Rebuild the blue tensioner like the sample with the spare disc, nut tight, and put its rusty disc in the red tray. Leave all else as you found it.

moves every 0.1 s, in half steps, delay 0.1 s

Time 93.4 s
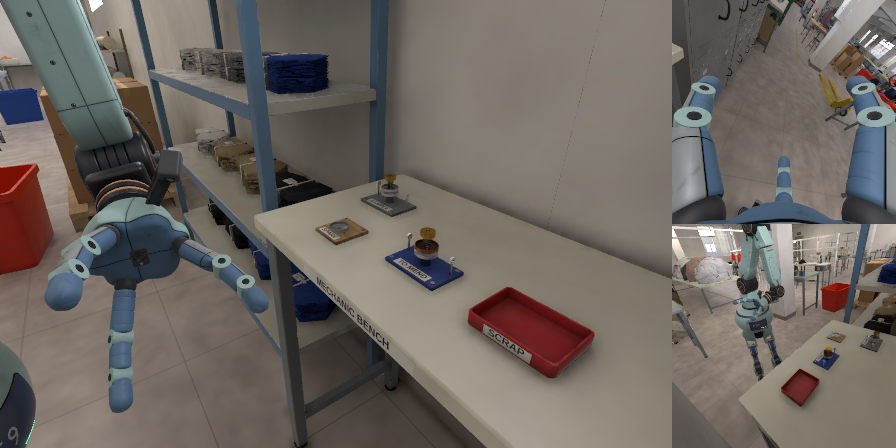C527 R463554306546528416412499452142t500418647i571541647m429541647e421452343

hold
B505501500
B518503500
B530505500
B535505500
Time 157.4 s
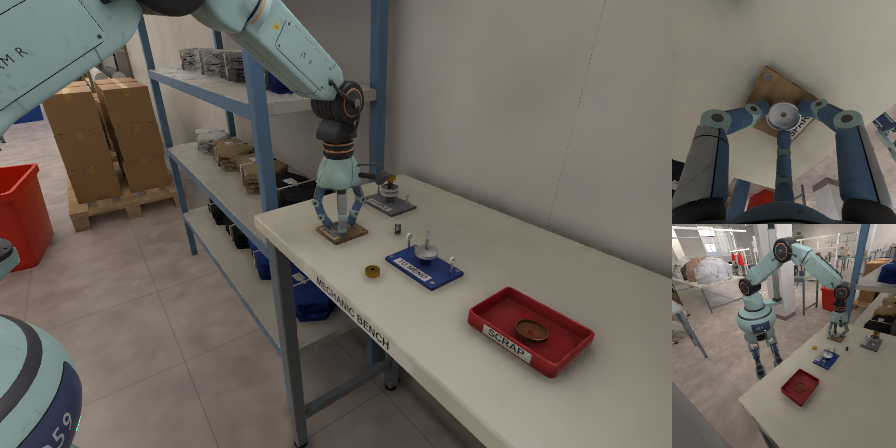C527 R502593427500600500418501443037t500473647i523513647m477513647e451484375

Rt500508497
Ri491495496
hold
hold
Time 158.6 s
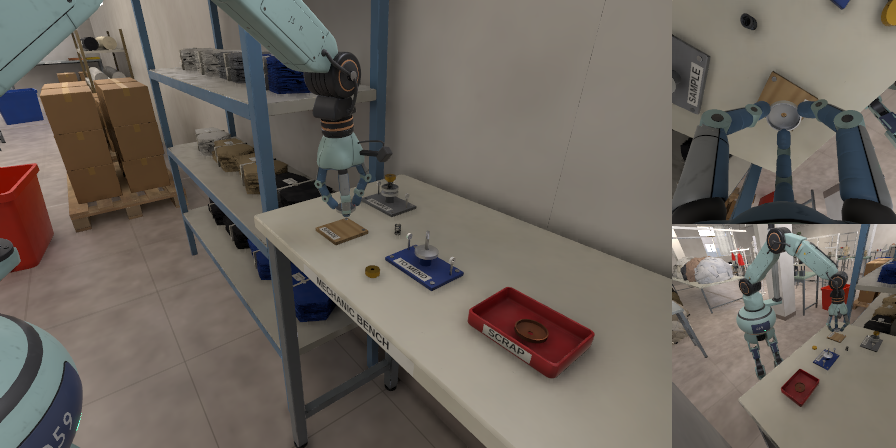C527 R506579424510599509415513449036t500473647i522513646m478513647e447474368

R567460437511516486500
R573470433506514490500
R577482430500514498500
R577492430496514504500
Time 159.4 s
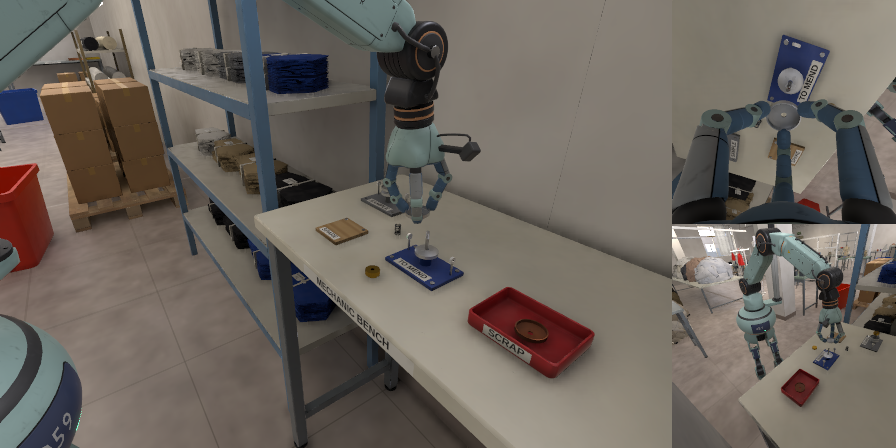C527 R537572395510599506405511470036t500473647i522513646m478513647e457475354

R517522487491508516500
R504508496498504506500i492494496
hold
hold
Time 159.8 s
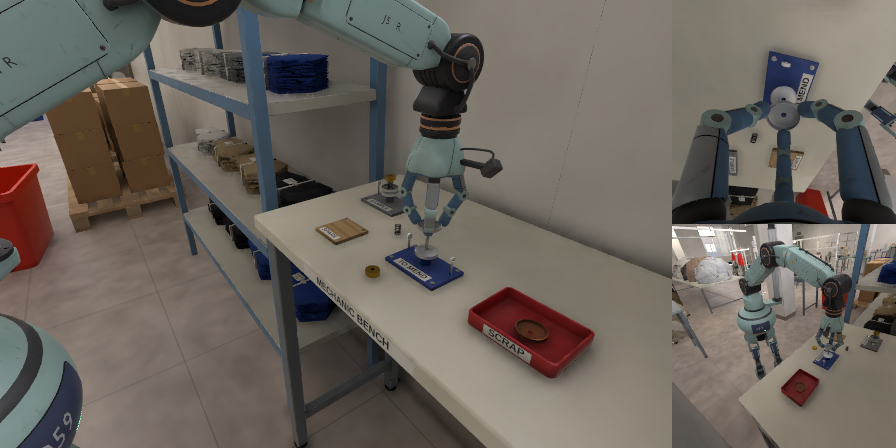C527 R540575392500600500403500475036t500473647i523513646m478513647e465487356

hold
hold
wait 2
R500504500
R500508500
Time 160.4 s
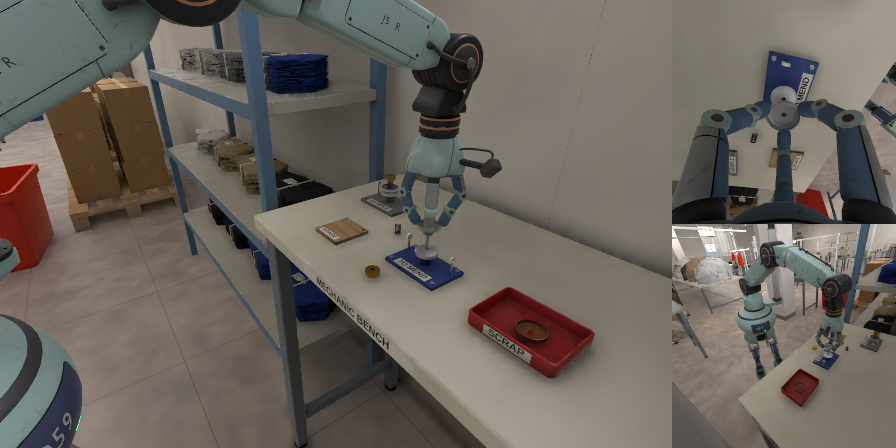C527 R540575392500600500403500475036t500473647i523513646m478513647e465487356

R500510500
R500512500
R500512500
hold
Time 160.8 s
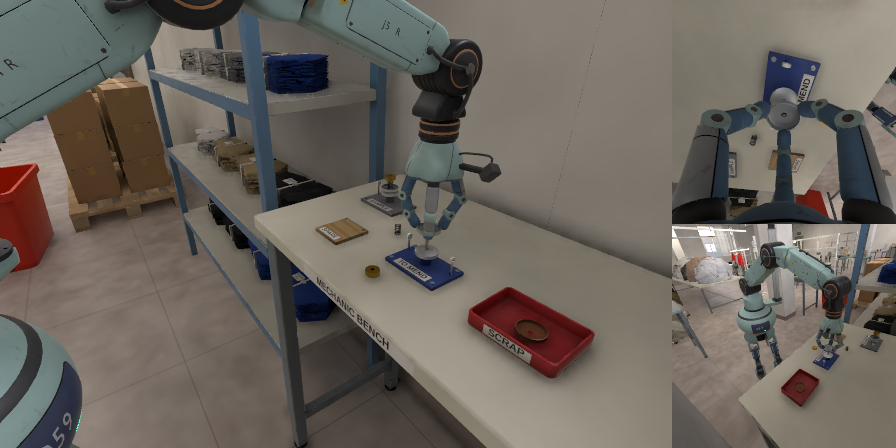C527 R540578392500600500403500475036t500473647i523513646m478513647e466488356

hold
hold
R500524500
R500544500i491495497m510494495
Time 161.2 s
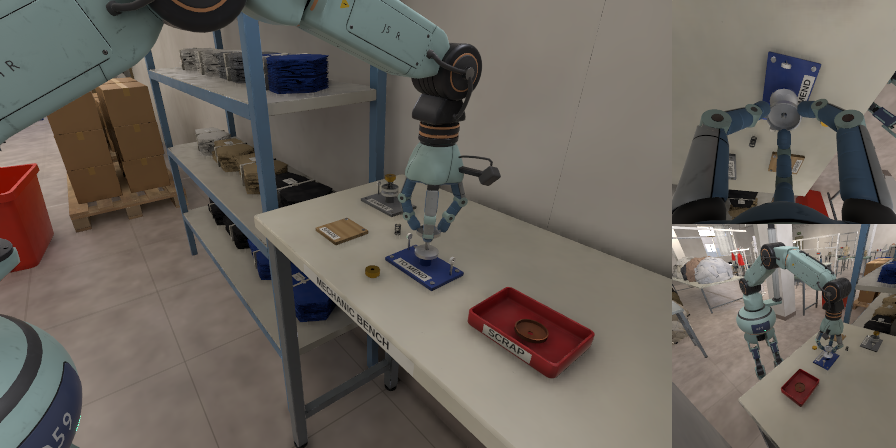C527 R540579392500600500403500475036t500473647i523513646m478513647e466488356

R500538500
R500520500t500506498i493496498m507495497
Rt500502499i498499499m502498499
Rt500499500i501500500m499501501
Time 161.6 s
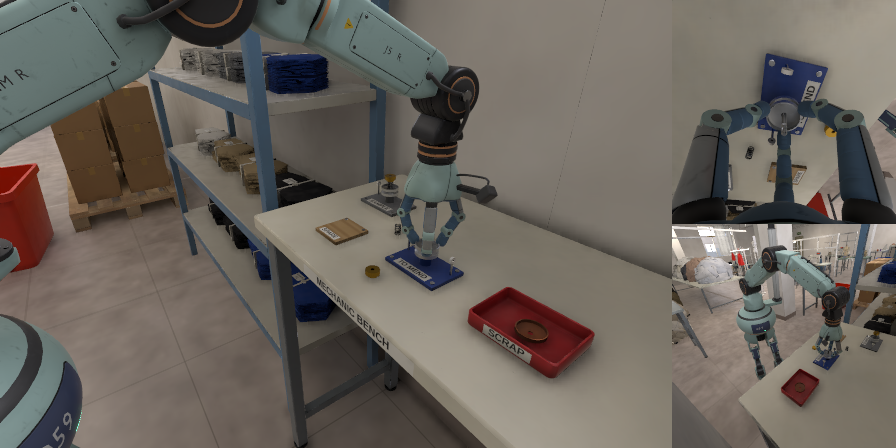C527 R540586392500600500403500475037t500473647i523513646m478513646e467491357

Rt500497500i503501500m497502500
Rt500496500i504502500m496502500
hold
Ri501501500m497502500
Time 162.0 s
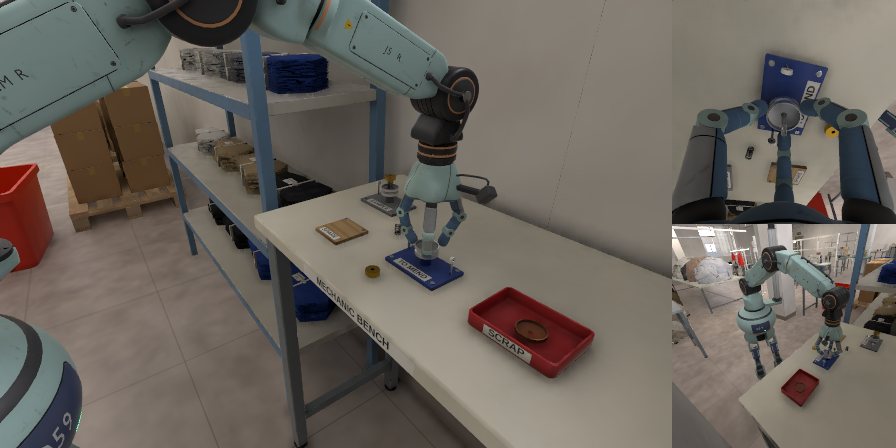C527 R540586392500600500403500475044t500469647i527515646m475515647e467491357

hold
Ri500501500
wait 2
R500480500
R500458500
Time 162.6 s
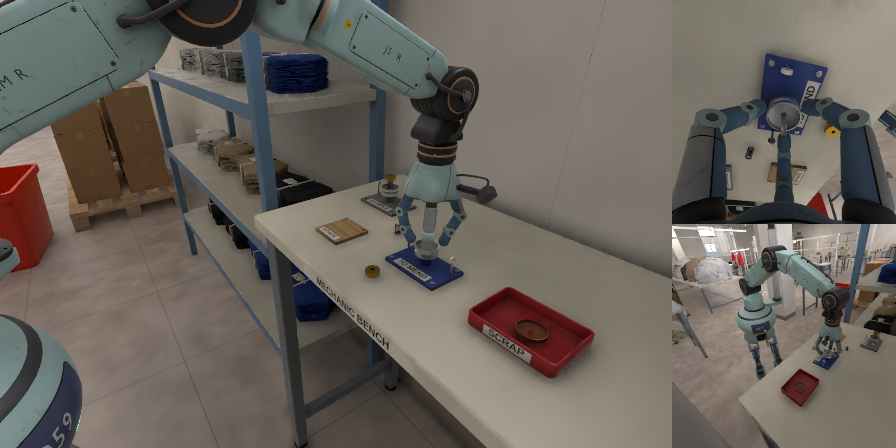C527 R540585392500600500403500475048t500468647i527516646m472516647e467491357

R500450500
R498454506500498500500t500506500i495497500m505497500
R493460532500492500500t500502500i499499500m502499500
R485470559498488500500t500505498i494496498m507496498
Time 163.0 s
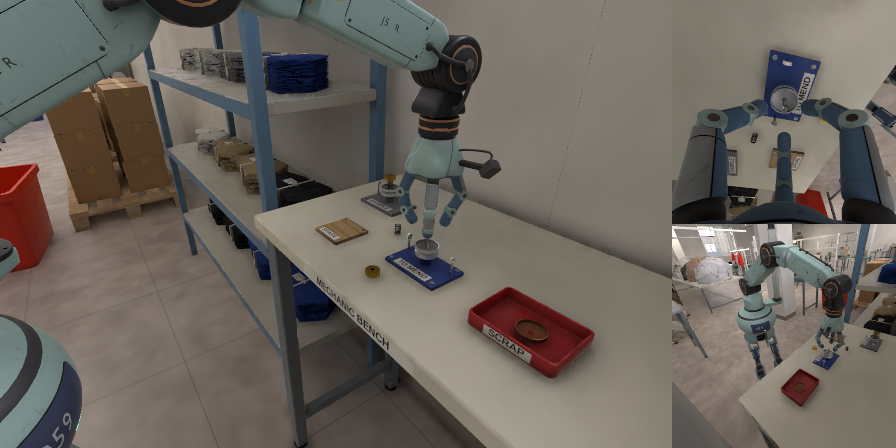C527 R540575393500600501403500474042t500471647i525515646m474515647e465487356

R482490577498488500500t500505500i496497500m505497500
R480506583500490500500t500504500
R480522583502490500500t500503501i498499501m503498501
R482530579500490500500t500499500i500501500m501499500
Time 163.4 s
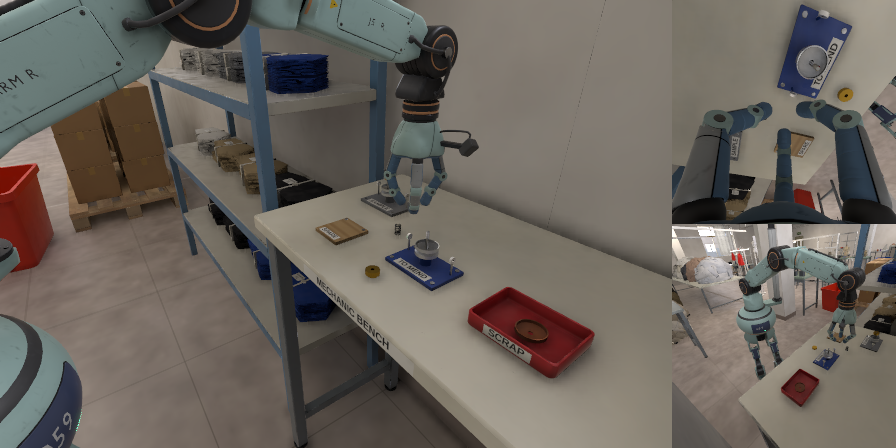C527 R536573410500600500406500466032t500476646i521512646m479512647e464492364

R485546567500488500500t500504499i495497498m505497498
R487556553500488500500t500502500i497498500m501499500
R493536530t500503499i497498499m504498498
R498512510502498500500t500505498i494497497m507496497
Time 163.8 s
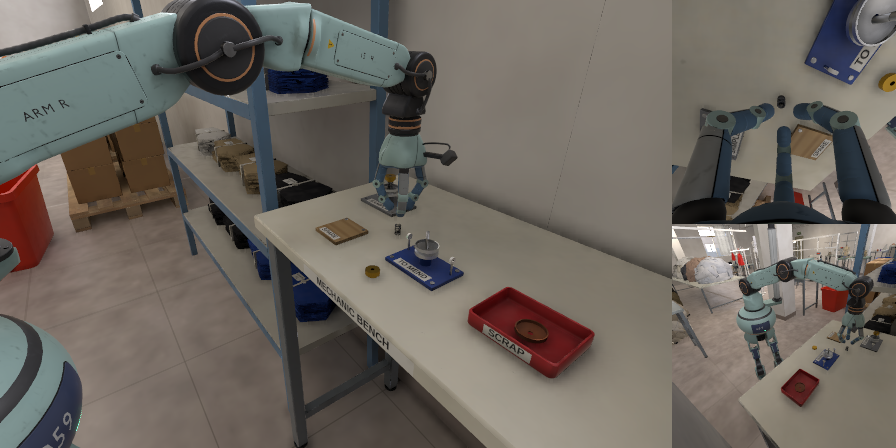C527 R533583424500600499409499458026t500479646i518510646m482510646e463505373

Rt500501500i499500500m501499500
Rt500502499i497498499m503498499
Rt500504499i494497498m505497498
Rt500498502i503501502m496503502
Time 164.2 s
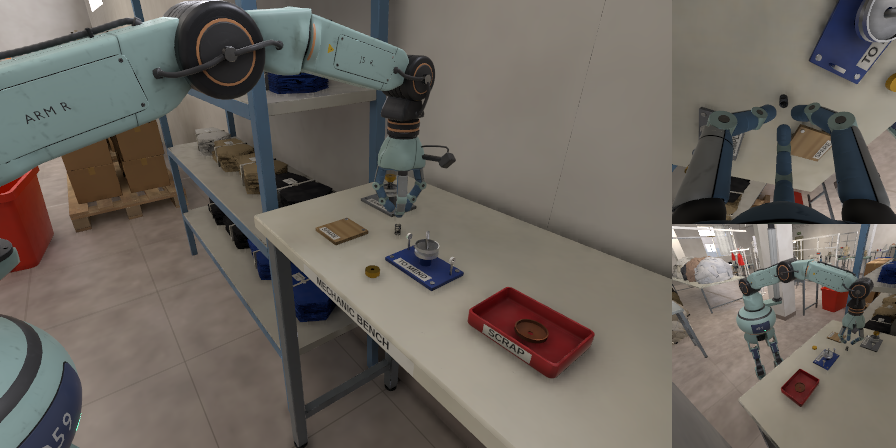C527 R533584424500600500409500458018t500482645i515509644m487508644e463506374

Rt500496502
hold
R500502500
R502514498i501501500m499500500
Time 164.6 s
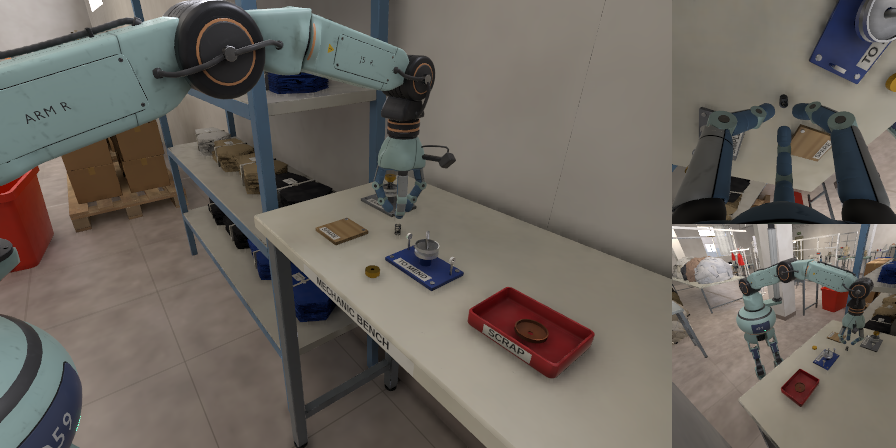C527 R533584424500600500409500458025t500479646i518510646m483510647e463506374

R502526498
R502536498
R500538500
R500530500
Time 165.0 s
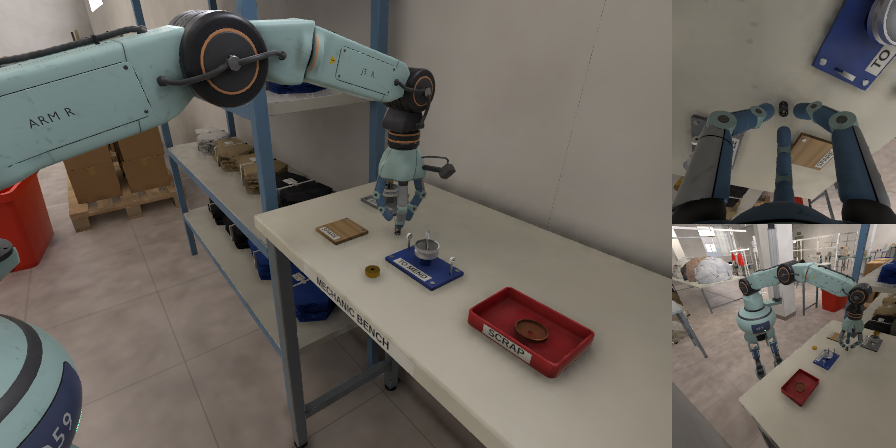C527 R533590424500600500409500458026t500479646i518510646m482510646e464508374

R500516500
R500506500
R500502500
hold
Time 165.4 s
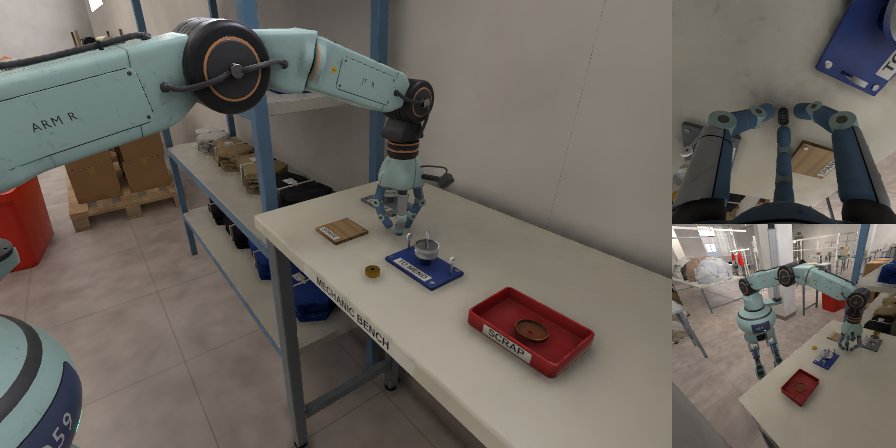C527 R533593424500600500409500458026t500479646i518511646m482510646e464510374

Rt500505500i496498500m504498500
hold
Rt500505500i496498500m504498500
Rt500505500i496498500m504498500
Rt500505500i496498500m504498500
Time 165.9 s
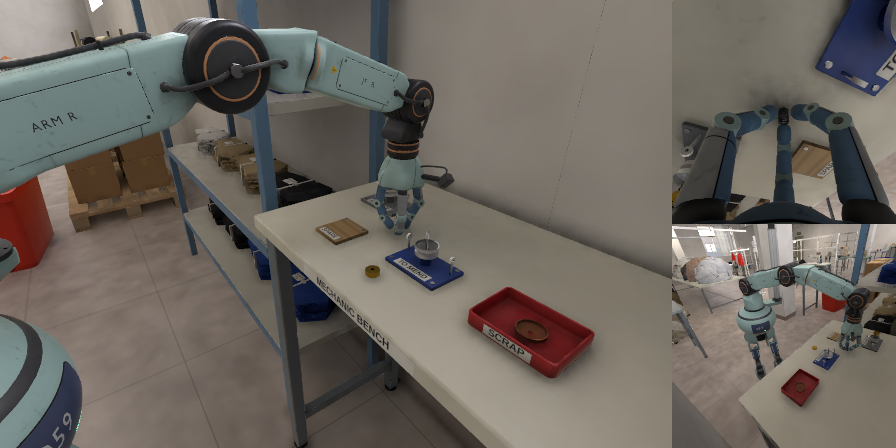C527 R533593424500600500409500458018t500484646i515509646m485508647e464510374

Rt500505500i496497500m504497500
Rt500503500i496497500m504497500
Rt500503499i496498498m504498498
Rt500505496i493496495m507496495
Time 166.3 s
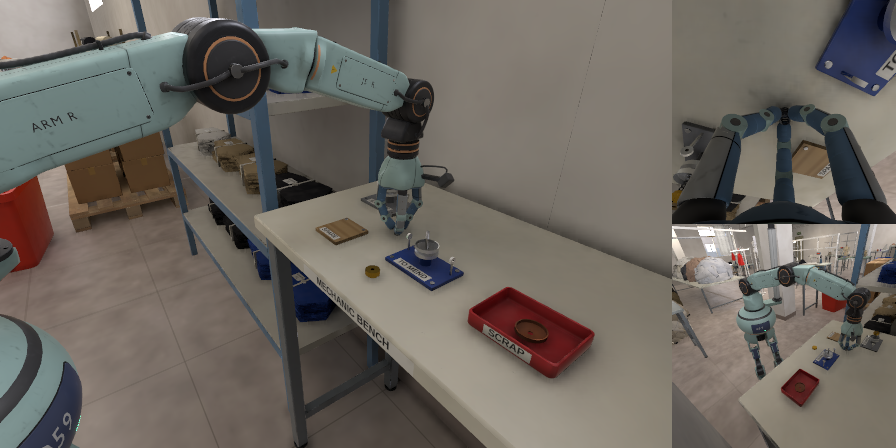C527 R533593424500600500409500458011t500488647i512507647m488507648e464510374

hold
Rt500505497i494496496
Rm506497497
hold
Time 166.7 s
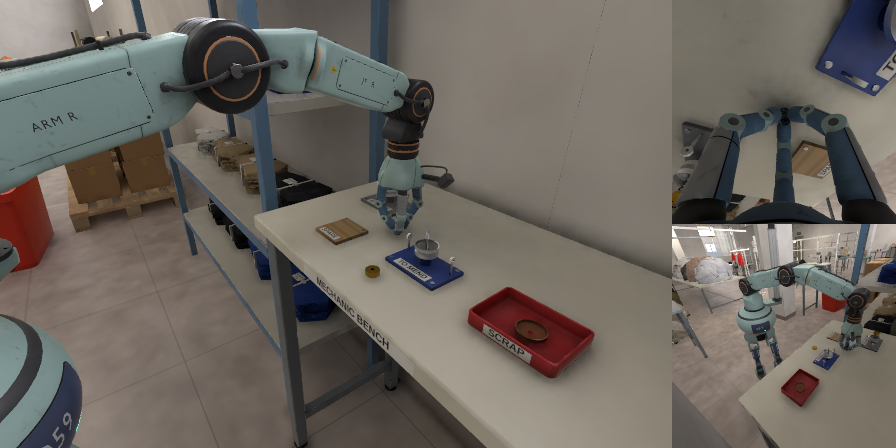C527 R533593424500600500409500458009t500488646i511507646m489506646e464510374

hold
R500480500
R500458498
R503430486500504500500
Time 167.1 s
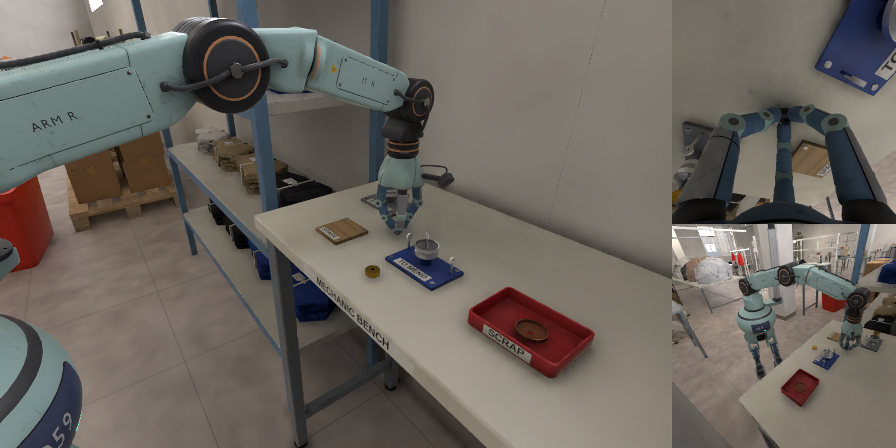C527 R533592424500600500409500458009t500488646i511507646m489506646e464509374

R505416470500508500500
R512416449500510500500
R517432429500510502500
R520454415500510502500
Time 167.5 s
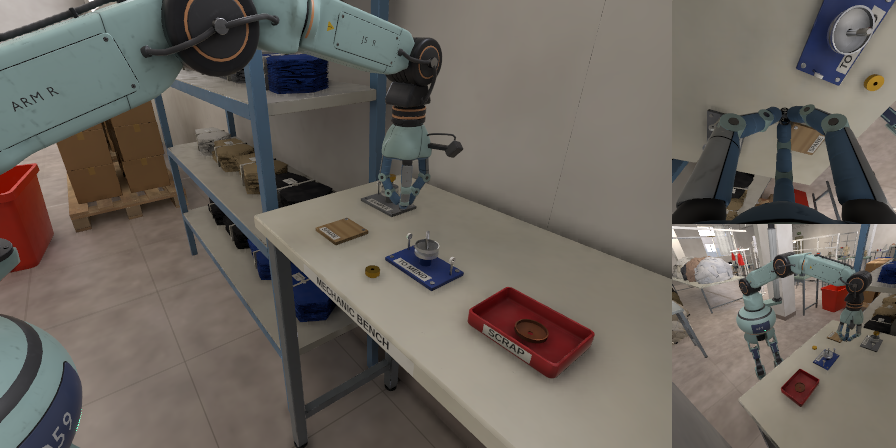C527 R534575417500600500407500462009t500488646i511507646m489506646e463497369

R522476405498512500500
R520508409498514500500
R518532423500514500500
R510528454500510500500
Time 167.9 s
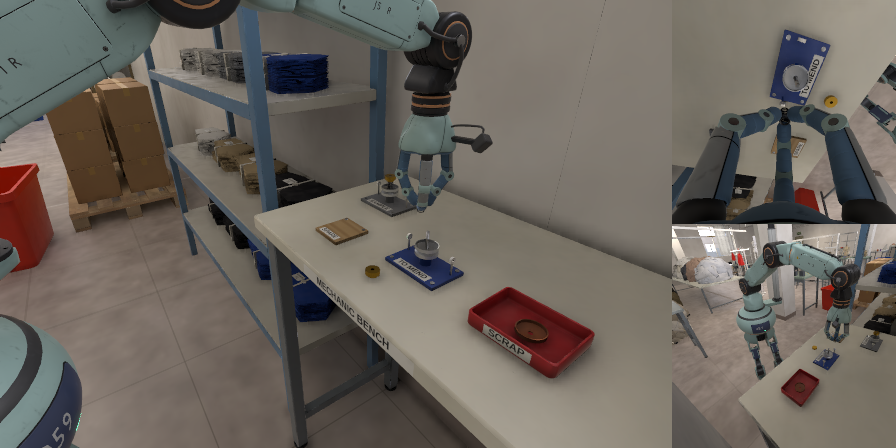C527 R539570398500600500404500471009t500488646i511507646m489506646e464487358

hold
hold
hold
hold
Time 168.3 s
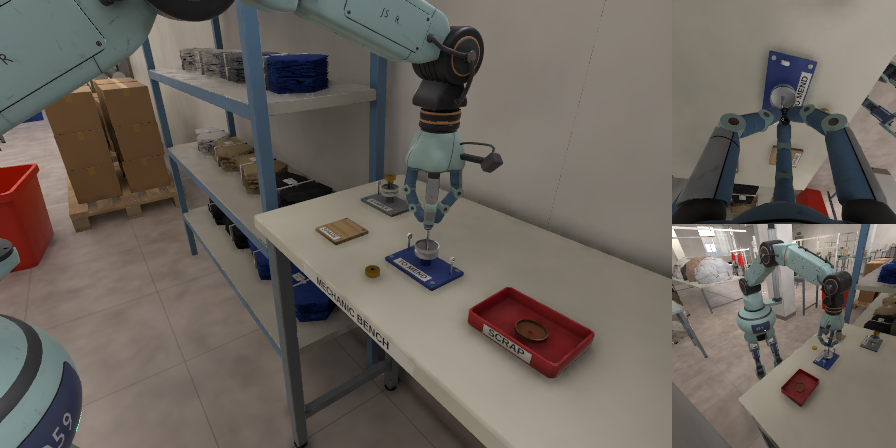C527 R540573392500600500403500475009t500488646i512507646m489506646e465486356

hold
R502502502
R502506502
R500510500
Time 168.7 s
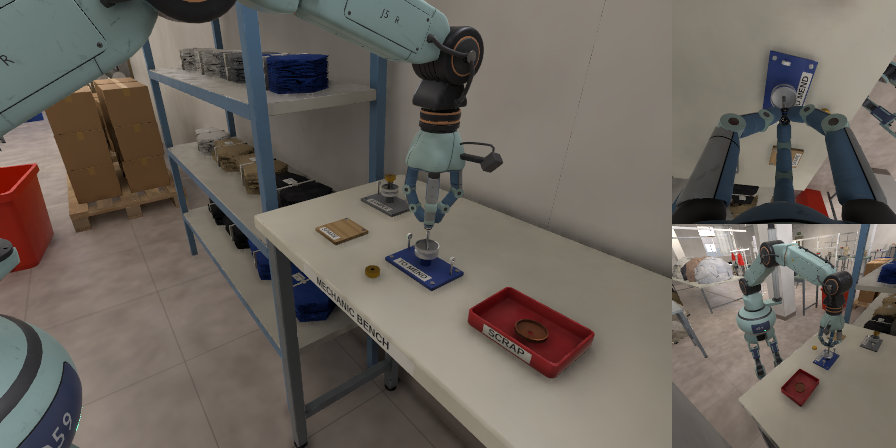C527 R540573392500600500403500475009t500488646i512507646m489506646e465486356

R500512500
R500512500
R500512500
hold
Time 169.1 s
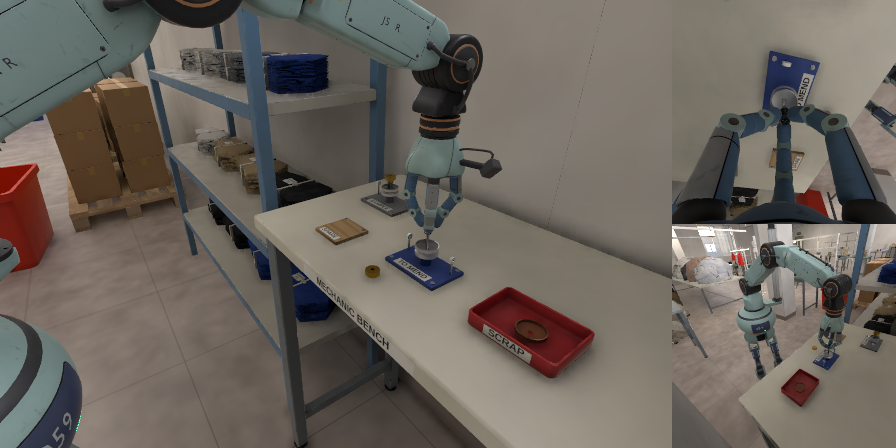C527 R540576392500600500403500475009t500488646i512507646m489506646e465487356

R500502500
hold
hold
R500520500
R500540500
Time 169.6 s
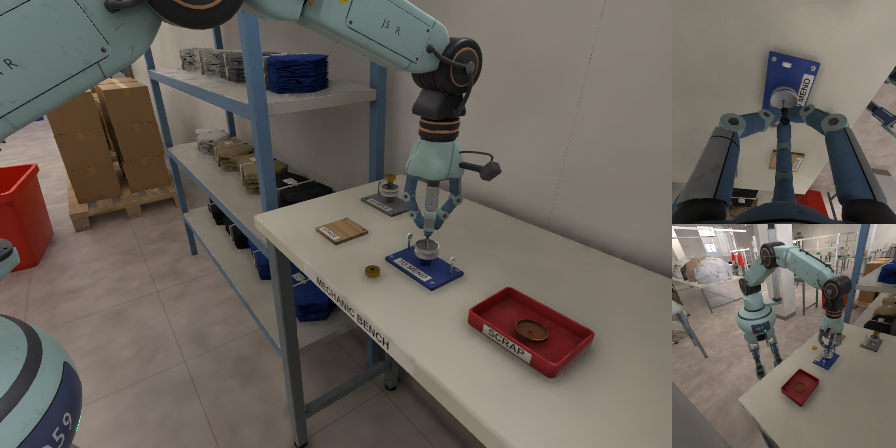C527 R540577392500600500403500475009t500488646i512507646m489506646e466488356

R500536500
R500518500t500504499i496497498m504497498
Rt500501499i499499499m501499499
Rt500499500i501501500m499501500
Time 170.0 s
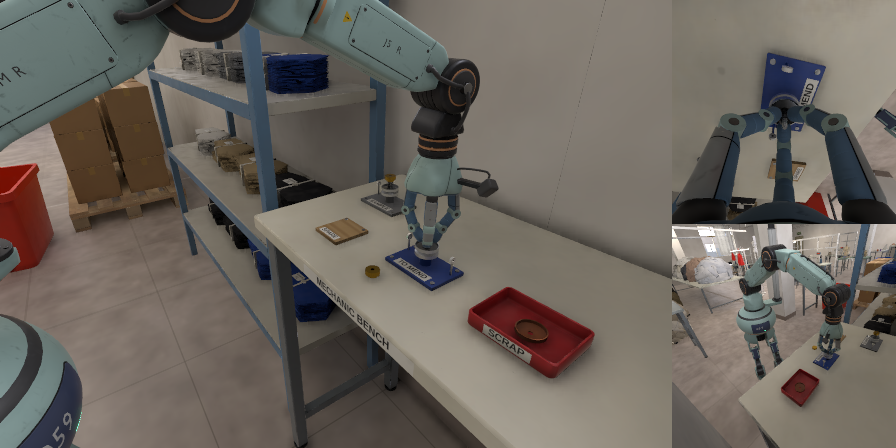C527 R540583392500600500403500475010t500488646i512507646m489506646e467490357

Rt500497500i503502500m497502500
Rt500495500i504502500m496503500
Rt500493500i505503500m495503500
hold
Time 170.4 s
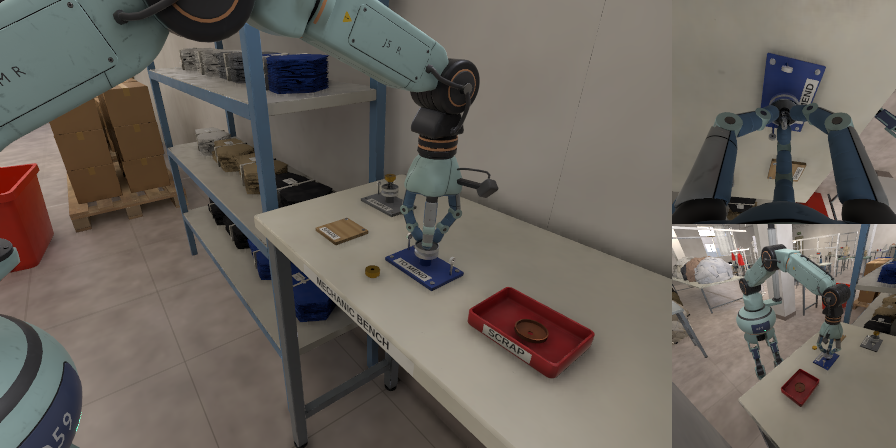C527 R540583392500600500403500475020t500482646i516509646m485509646e467490357

hold
hold
hold
R500468500
R494440500t500494500i505503500m494503500
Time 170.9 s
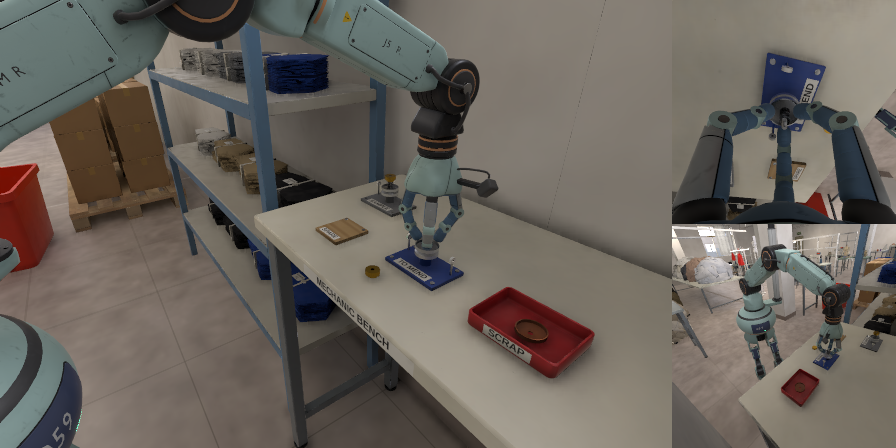C527 R540583392500600500403500475025t500479646i518511646m482510646e467490357

R464444492500496500500
R435468485500494500500
R419494480500496500500
R415522478500496502500
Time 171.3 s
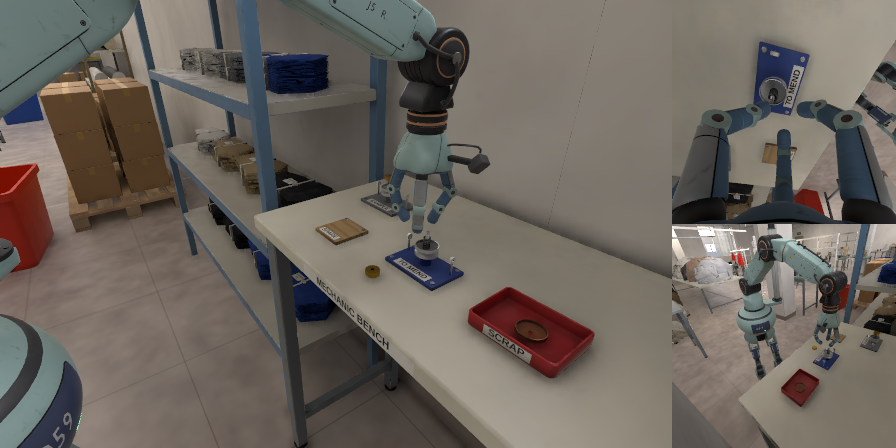C527 R533573391501600500404501473036t500474646i522513646m477513646e460478354

R427550481498494502500
R443562487
R468542495500498500500
R490514498
